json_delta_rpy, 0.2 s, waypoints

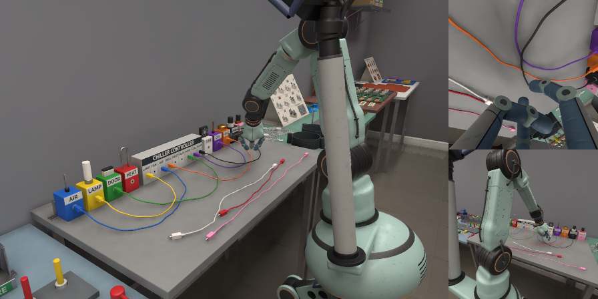R 374 -175 895, 23 -38 -90, 46 -77 44, 29, tips 0 29 102, 16 9 146, -17 10 146. Base. Camera -253 933 1354, 53 -77 -34, -82 -57 1

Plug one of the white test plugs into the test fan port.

{"arm": {"position": {"x": -28.1, "y": -11.6, "z": -2.6}, "rotation": {"roll": 0.6, "pitch": 0.4, "yaw": -9.8}, "thumb": {"thumb_x": 0.0, "thumb_y": -0.1, "thumb_z": 0.1}, "index": {"index_x": 0.0, "index_y": -0.1, "index_z": 0.0}, "middle": {"middle_x": 0.5, "middle_y": -0.4, "middle_z": 0.3}}}
